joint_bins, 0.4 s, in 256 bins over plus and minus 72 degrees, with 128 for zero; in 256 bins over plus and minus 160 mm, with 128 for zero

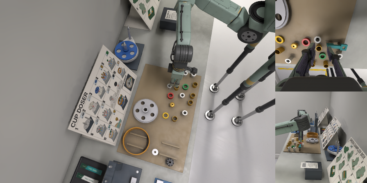R joints 14 108 -83 114 109 -89 97, 529 312 96, 1 -1 -100, 8 -100 1, 37. Torso joints 605. Base. Camera 537 753 961, 17 -35 -92, -95 -29 -7

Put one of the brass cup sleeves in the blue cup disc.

125 126 124 132 124 132 139 78 128 128 128 128
